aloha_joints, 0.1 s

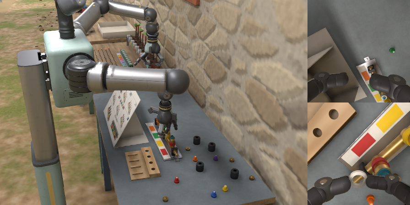R joints 90 29 -109 110 -71 -7 126, 457 -118 120, 1 1 -100, 73 68 1, 17, tips 0 -19 129, 23 82 143, 0 16 131, -23 83 143. L joints 123 47 -125 94 -78 21 -83, 557 340 309, 0 0 -100, 81 -58 1, 24, tips 0 22 129, 23 -102 129, 0 -20 130, -23 -102 129. Torso joints 859. Base. Camera -68 -1409 1006, 30 84 -45, 94 -34 0
[2.140, 0.813, -2.177, 1.639, -1.365, 0.363, -1.444, 0.19, 0.000, 0.022, 0.129, 0.023, -0.102, 0.129, 0.000, -0.020, 0.130, -0.023, -0.102, 0.129, 1.572, 0.512, -1.910, 1.912, -1.238, -0.123, 2.197, 0.13, 0.000, -0.019, 0.129, 0.023, 0.082, 0.143, 0.000, 0.016, 0.131, -0.023, 0.083, 0.143, 0.859, 0.000, 0.000, 0.000]

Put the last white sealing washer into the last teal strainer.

[2.149, 0.809, -2.196, 1.644, -1.350, 0.369, -1.438, 0.19, 0.000, 0.022, 0.128, 0.023, -0.102, 0.129, 0.000, -0.020, 0.130, -0.023, -0.102, 0.129, 1.571, 0.459, -1.905, 1.781, -1.225, -0.090, 2.197, 0.02, 0.000, -0.015, 0.127, 0.023, 0.082, 0.143, 0.000, 0.012, 0.128, -0.023, 0.083, 0.143, 0.860, 0.000, 0.000, 0.000]
